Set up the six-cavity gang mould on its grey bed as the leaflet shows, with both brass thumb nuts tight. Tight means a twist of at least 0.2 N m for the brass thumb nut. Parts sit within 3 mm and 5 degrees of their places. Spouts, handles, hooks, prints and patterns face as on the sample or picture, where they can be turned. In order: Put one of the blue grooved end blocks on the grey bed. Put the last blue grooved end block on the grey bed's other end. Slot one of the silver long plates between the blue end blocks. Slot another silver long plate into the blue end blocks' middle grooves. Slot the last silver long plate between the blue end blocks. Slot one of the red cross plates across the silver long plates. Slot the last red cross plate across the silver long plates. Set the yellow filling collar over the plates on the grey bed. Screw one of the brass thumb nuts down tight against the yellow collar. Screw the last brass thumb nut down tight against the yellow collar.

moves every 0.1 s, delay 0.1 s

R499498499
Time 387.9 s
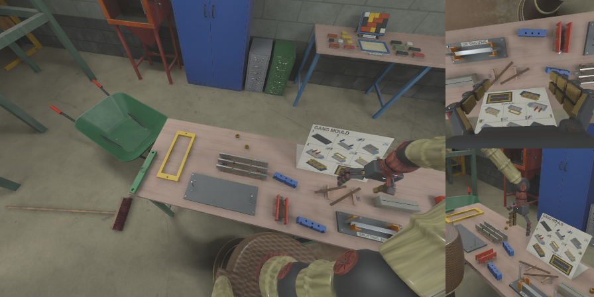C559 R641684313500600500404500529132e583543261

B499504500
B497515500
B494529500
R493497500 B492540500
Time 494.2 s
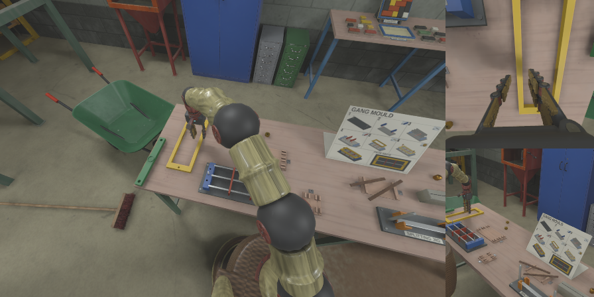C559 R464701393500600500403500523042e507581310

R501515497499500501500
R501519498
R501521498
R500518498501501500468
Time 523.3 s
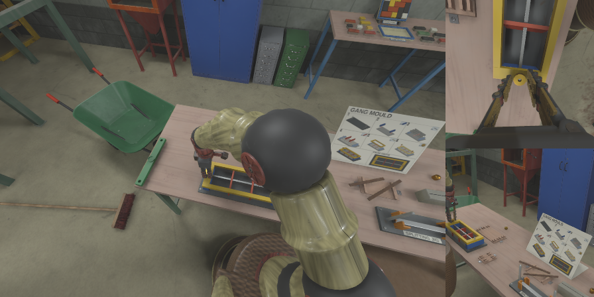C559 R479696336500600500515500401037e518550275

R501498499501442500500
R501499498501442500500
R501499498500442500500
R500498498500441500480
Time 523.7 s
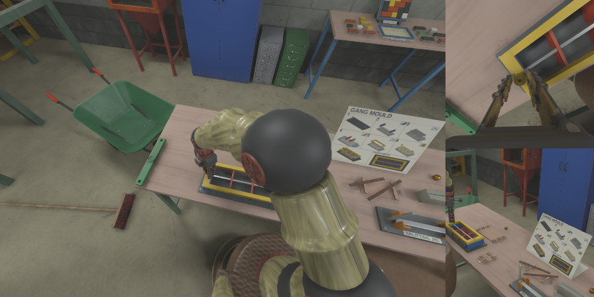C559 R479696336500600500583500444037e518550275

R500498499500441500500
R500498498500444500500
R501498498500454500500
R501498498501468500500
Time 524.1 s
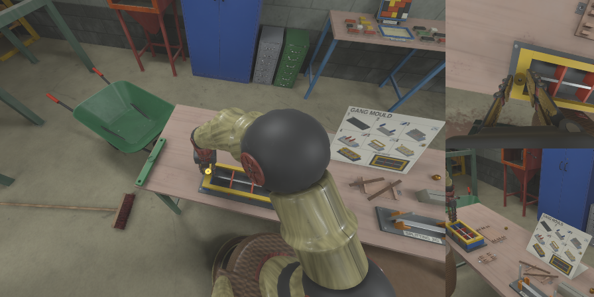C559 R479696336500600500598500518028e518550275

R501498499501492500500
R501498499500517500500
R501498499500539500500
R501498499500552500500
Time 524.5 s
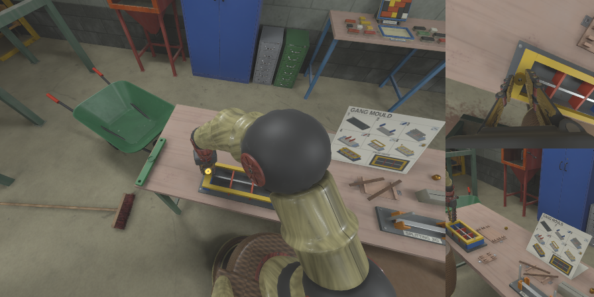C559 R479696336500600500600500503027e518550275

R501498499500557500500
R501498499500558500500
R501498499500558500500
R502498499500559500500
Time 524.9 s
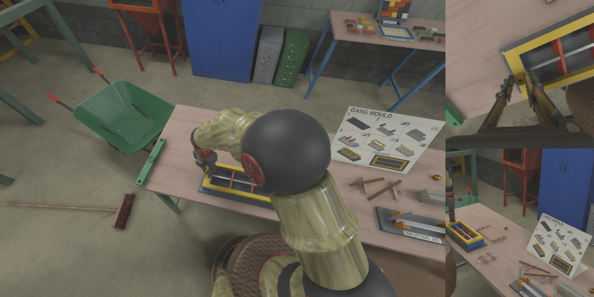C559 R479696336500600500570500429026e518550275

R502498499500559500500
R502498499500559500500
R502498499500558500500
R502498498500558500500
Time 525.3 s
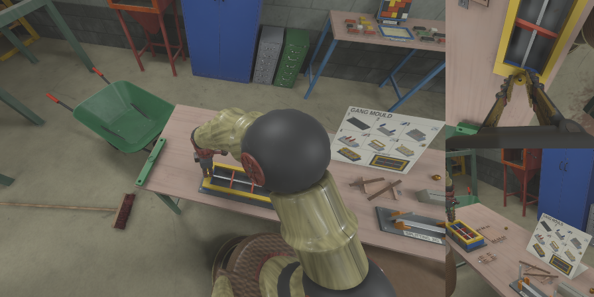C559 R480696336500600500494500400026e519550275

R502498498500558500500
R502498498500559500500
R502498498500559500500
R502498498500559500500
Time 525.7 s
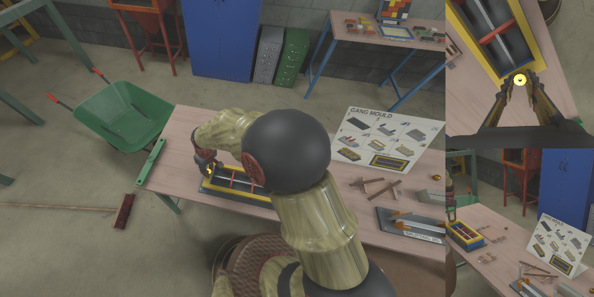C559 R480696336500600500422500438026e519550275

R502498497500558500500
R501498497500558500500
R501498497500558500500
R501498497500559500500
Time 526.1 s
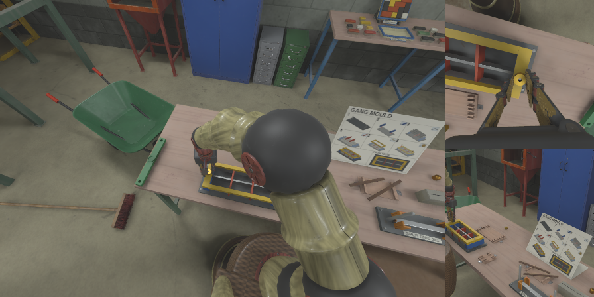C559 R480696336500600500401500516026e519550275

R501498497500559500500
R501498497500559500500
R500498498500558500500
R500498498500558500500
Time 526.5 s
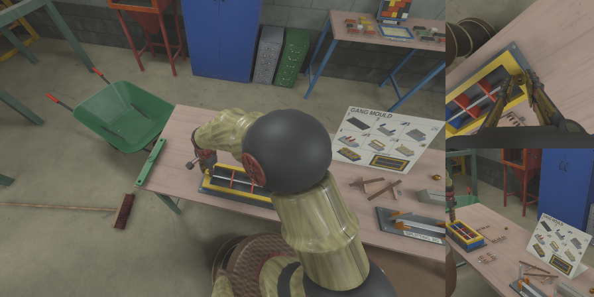C559 R480696336500600500446500584026e519550275

R500498498500558500500
R500498498500559500500
R500498498500559500500
R500498498500557500510
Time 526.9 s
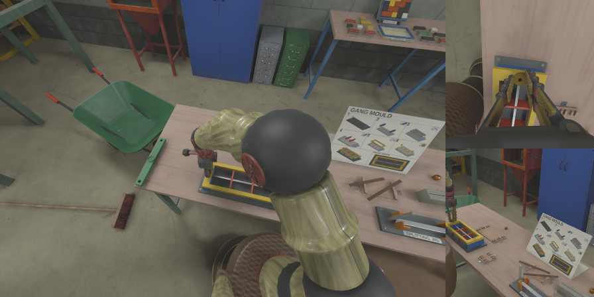C559 R479696336500600500526500597026e518550275

R500498499500547500500
R500498499500534500500
R500498499500519500500
hold
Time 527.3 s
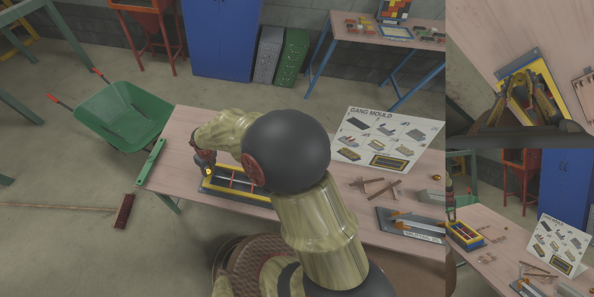C559 R479696336500600500570500571029e518550275

hold
hold
hold
hold
R501499498500488500500
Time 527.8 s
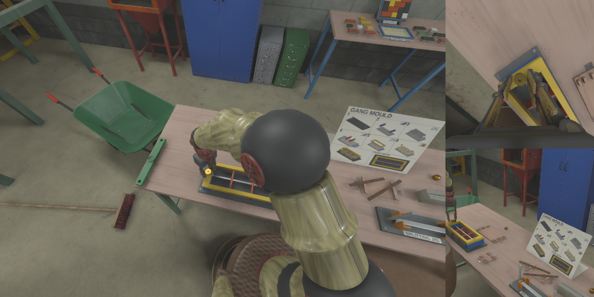C559 R479696336500600500571500571037e518550275

R501499498500475500500
R501498498500460500500
R501498499500449500500
R501498499500443500500
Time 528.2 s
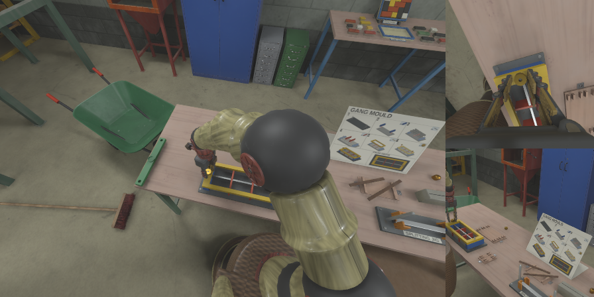C559 R479696336500600500526500596037e518550275

R501498499500441500500
R501498499500441500500
R501498499500441500500
R501499499500442500500
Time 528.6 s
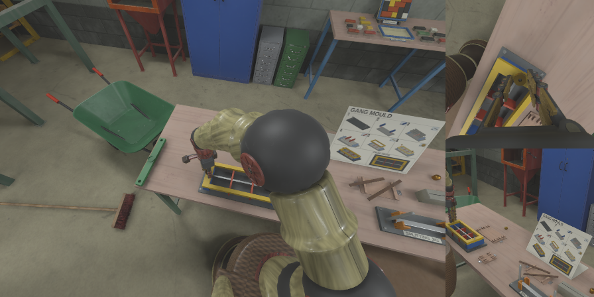C559 R479696336500600500446500584037e518550275

R501498499500442501500
R501498499500442500500
R501498499500441500500
R501499499500441500500
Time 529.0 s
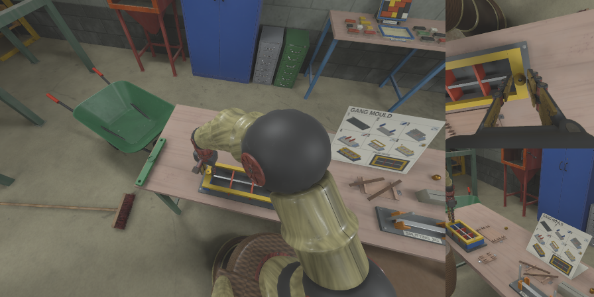C559 R479696336500600500401500516037e518550275

R501498499500442500500
R501498499500442500500
R500498499500441500500
R500499499500441500500
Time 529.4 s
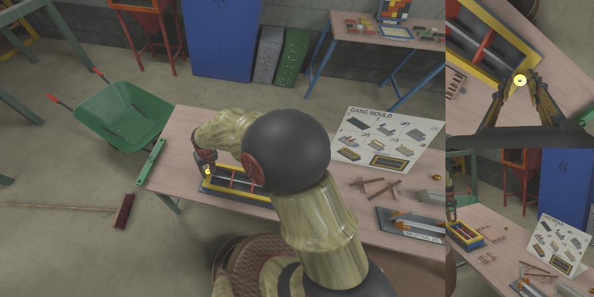C559 R480696336500600500422500438037e518551275

R500498499501442500500
R501498499501442500500
R501498499500442500500
R500498499500441500500
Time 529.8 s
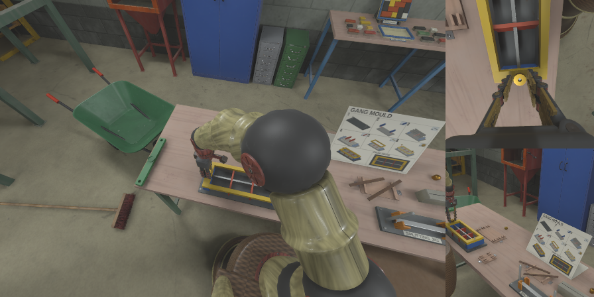C559 R480696336500600500494500400037e518550275

R500498499500441500500
R500499498500442500500
R501499498500442500500
R501498498500442500500
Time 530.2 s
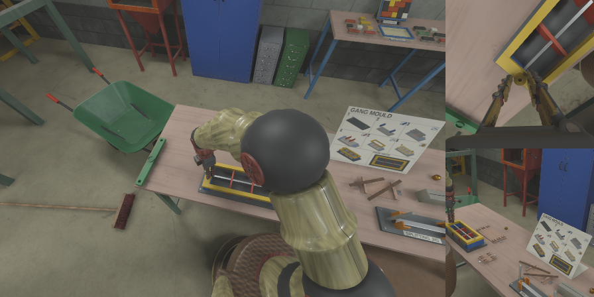C559 R479697336500600500570500428037e518551275

R501498499500441500480
R500498499500441500500
R500498498500444500500
R500498498501454500500
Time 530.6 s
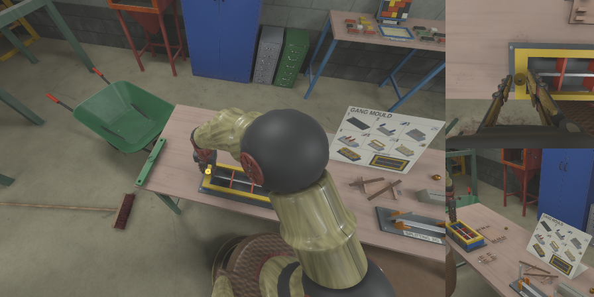C559 R479696336500600500600500503035e518551275

R501498498501467501500
R501498499500492501500
R500498500500517500500
R500498500500539500500
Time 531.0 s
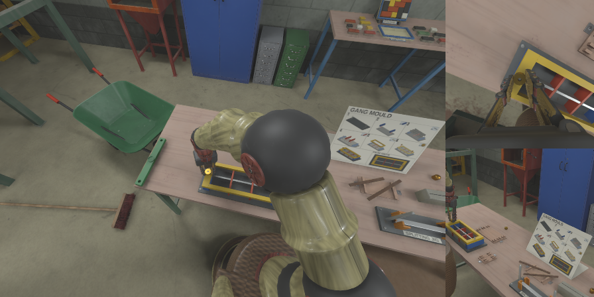C559 R479696336500600500598500520027e518551275

R500498500500552500500
R500498500500559500500
R500498500500560500500
R501498500500559500500
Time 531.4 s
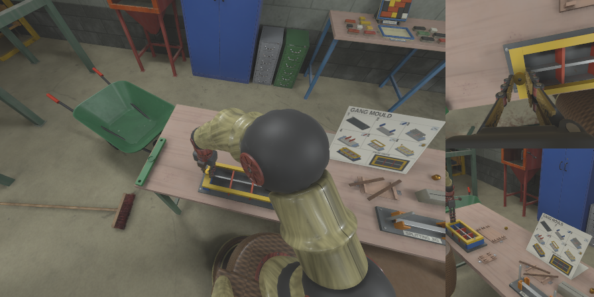C559 R479696336500600500584500445026e518551275

R501498500500559500500
R501498500500560500500
R502498500500560500500
R502498499500559500500
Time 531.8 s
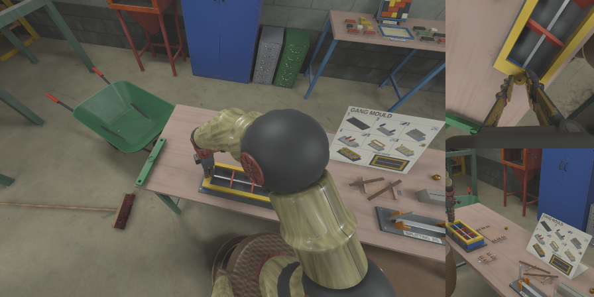C559 R479697336500600500516500401026e518551275

R502498499500559500500
R502498499500560500500
R502498498500560500500
R502498498500559500500
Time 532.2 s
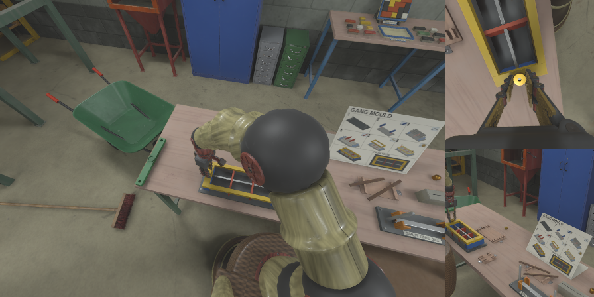C559 R479697336500600500437500422026e519551275

R502498498500559500500
R502498497500559500500
R502498497500559500500
R502498497500559500500
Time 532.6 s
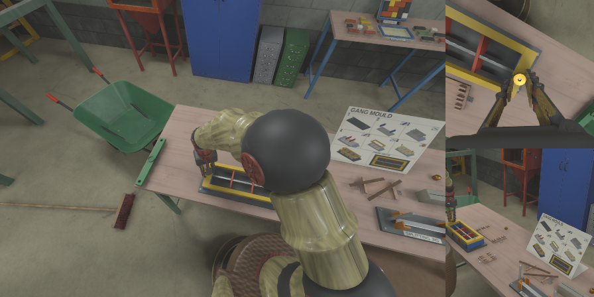C559 R480697336500600500400500494026e519550275

R501498497500559500500
R501498497500560500500
R501498497500560500500
R500498497500559500500
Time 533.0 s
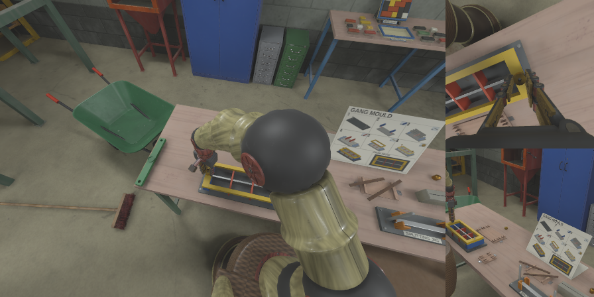C559 R480697336500600500429500571026e518550275

R500498497500559500500
R500498497500559500500
R500498497500559500500
R499498497500559500500
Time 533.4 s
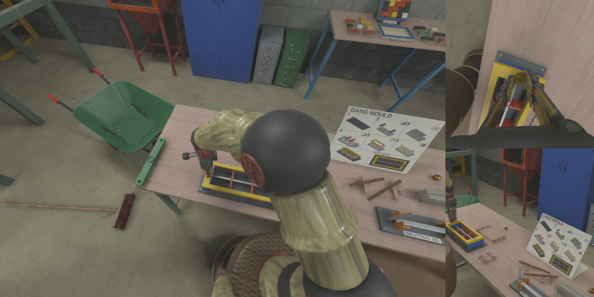C559 R479697336500600500505500600026e518551275

R499498498500557500510
R499498498500547500500
R499498498500535500500
R499498498500520500500
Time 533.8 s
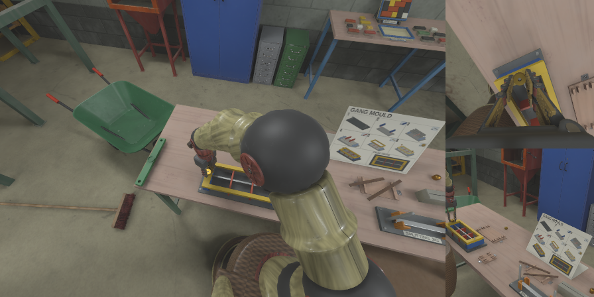C559 R479697336500600500566500575031e518551275

hold
hold
hold
hold
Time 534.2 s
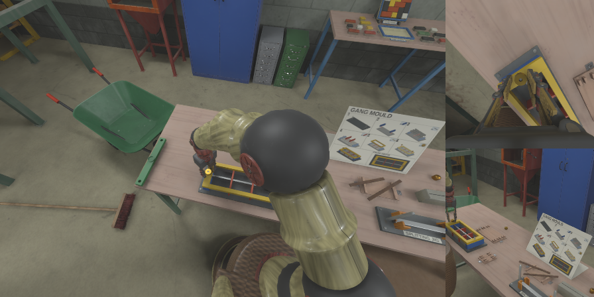C559 R479697336500600500571500571037e518551275

hold
R501499499500488500500
R501499499500475500500
R501498499500460501500
R501498499500449501500
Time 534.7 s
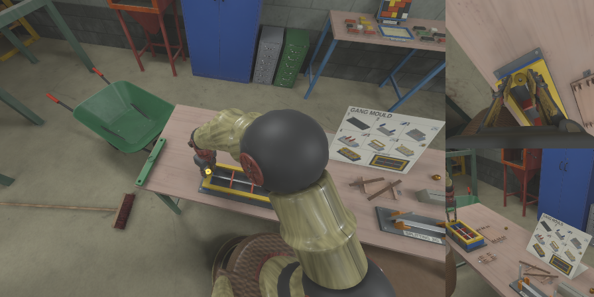C559 R479697336500600500552500585036e518551275

R502498499501443500500
R501498499501441500500
R501498498500441500500
R501498499500442500500
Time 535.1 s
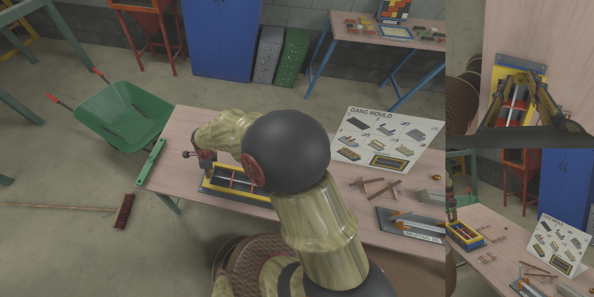C559 R479697336500600500474500597036e518551275

R501498499500442500500
R501498499500442500500
R501498499500441500500
R501499499500441500500
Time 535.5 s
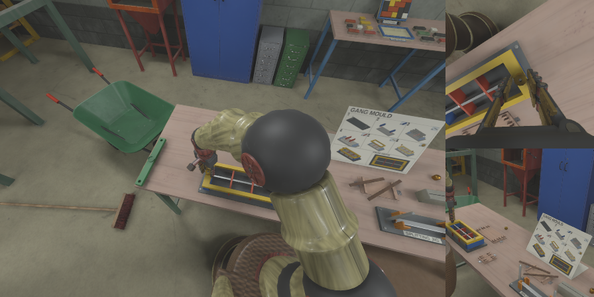C559 R480697336500600500411500546036e518551275

R501499499500442500500
R501498499501442500500
R500498499501442500500
R500498499500441500500
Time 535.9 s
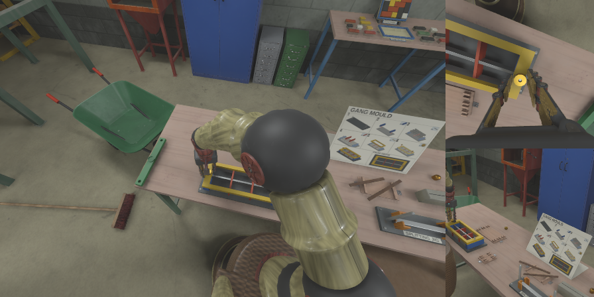C559 R480697336500600500406500465036e518551275

R500498499500441500500
R501498500500442500500
R501498499500442500500
R500498499501441500500
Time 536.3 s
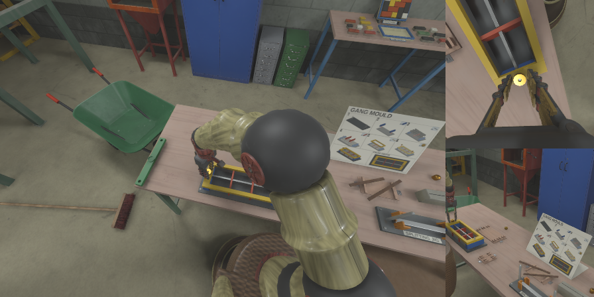C559 R480697336500600500463500407036e518551275

R500498499501441500500
R500499498500442500500
R500499498500442500500
R501499499500442500500
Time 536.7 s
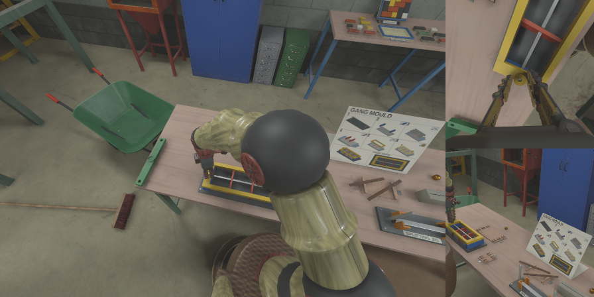C559 R479697336500600500544500410036e518551275

R501498499501441500500
R501498498501441500480
R500498498500442500500
R500498498500444500500
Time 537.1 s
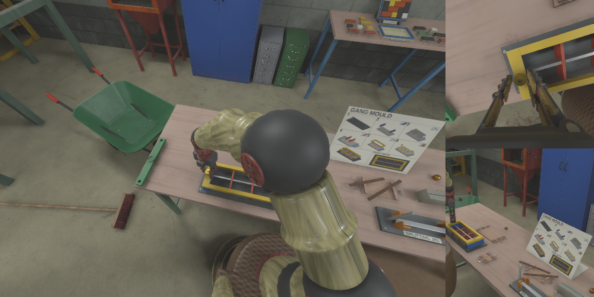C559 R479697336500600500596500473036e518551275

R500498499500453500500
R501498498500467500500
R500498499500493500500
R500498499500517500500
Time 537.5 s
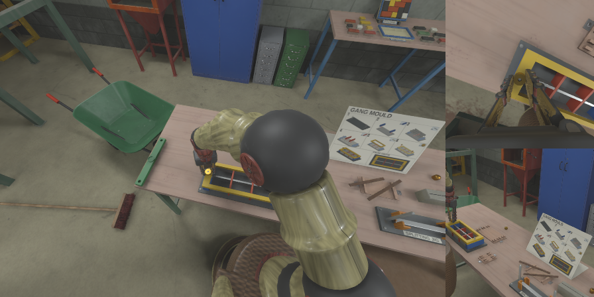C559 R479697336500600500595500530027e518551275

R500498499500539501500
R500498499501552500500
R500498499501558500500
R500498500500559500500
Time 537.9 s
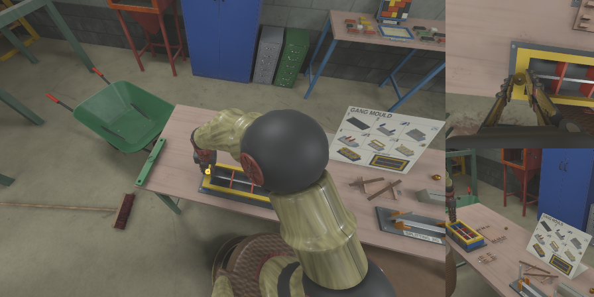C559 R479697336500600500596500474026e518551275

R501498500500559500500
R501498500501558500500
R501498499500558500500
R502498499500559500500
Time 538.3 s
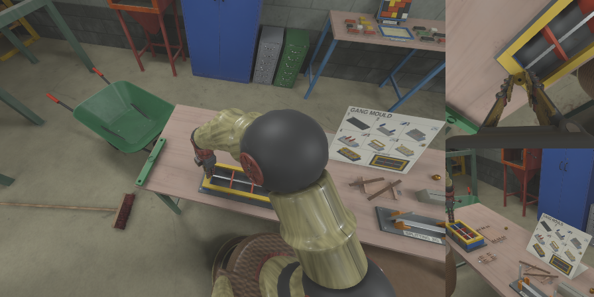C559 R479697336500600500545500411026e518551276

R502498499501559500500
R502498499500559500500
R502498499500558500500
R502498498500558500500
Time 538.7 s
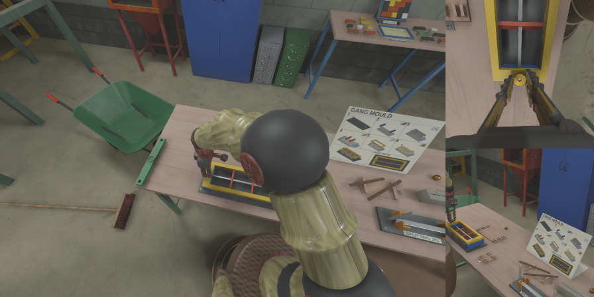C559 R480697336500600500463500407026e519551275

R502498498500558500500
R502498498500559500500
R502498498500559500500
R502498497500558500500
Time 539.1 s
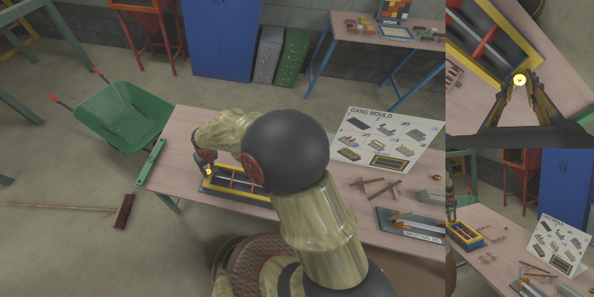C559 R480697336500600500406500465026e519551275

R502498497500558500500
R502498497500558500500
R501498497500559500500
R501498497500559500500
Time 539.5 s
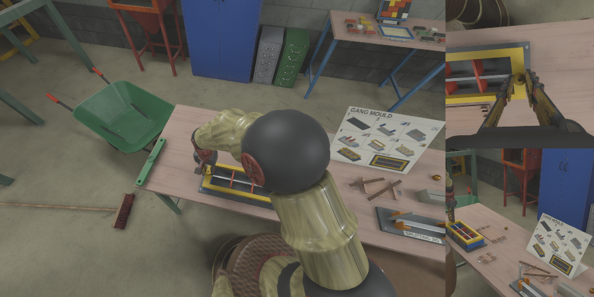C559 R480697336500600500411500545026e519551275

R501498497500558500500
R500498497500558500500
R500498497500559500500
R500498497500559500500
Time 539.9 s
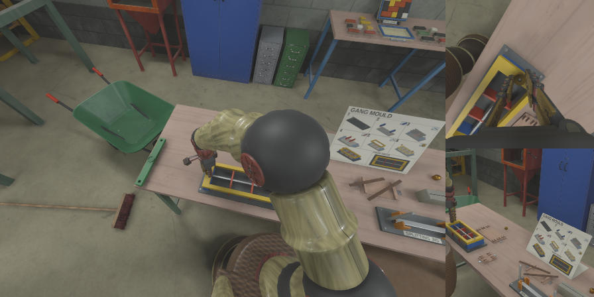C559 R480697336500600500474500597026e518551275

R500498497500558500500
R500498498500556500510
R500498498500547501500
R500498498500534501500
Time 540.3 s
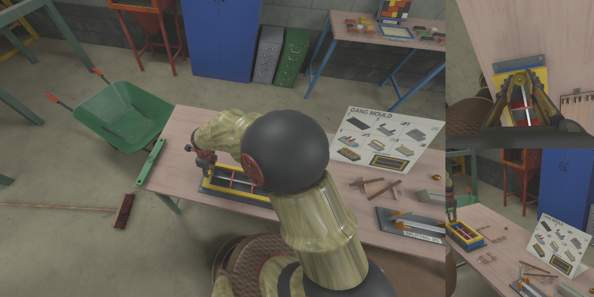C559 R479697336500600500552500585026e518551275

R499498498500519500500
hold
hold
hold
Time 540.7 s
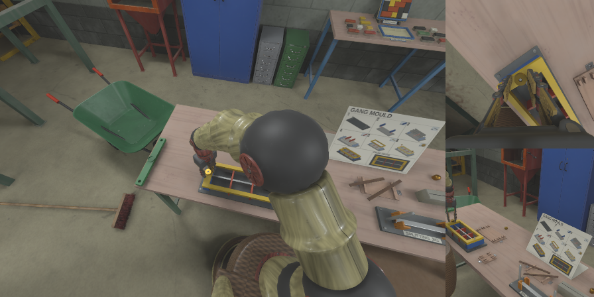C559 R479697336500600500571500570037e518551275

hold
hold
R501498499500489500500
R501498499500476500500
R501498499500462500500
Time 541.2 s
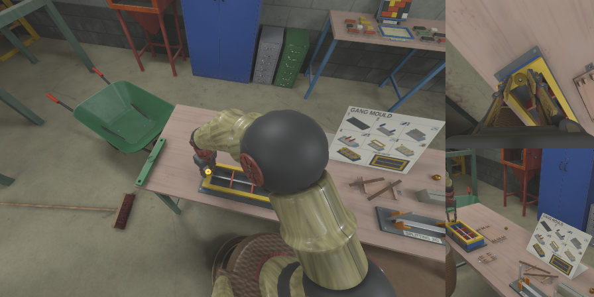C559 R479697336500600500563500577036e518551275

R501499498500452500500
R501499498500446500500
R501498498500445500500
R501498499500445500500
